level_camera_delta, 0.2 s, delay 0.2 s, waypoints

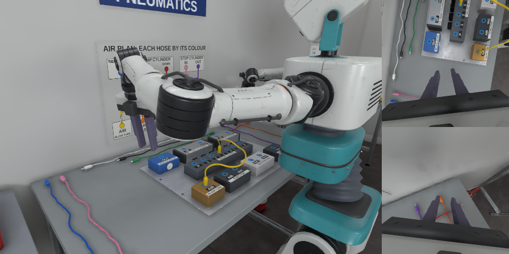R 295 369 1390, -9 84 54, 99 0 17, 36. L -130 295 675, 10 98 19, 87 0 -49, 36. Base. Camera 462, 0 33 94, 100 -1 0

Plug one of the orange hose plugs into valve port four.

R491509509508484503500 L492497504489488505500 B499500500
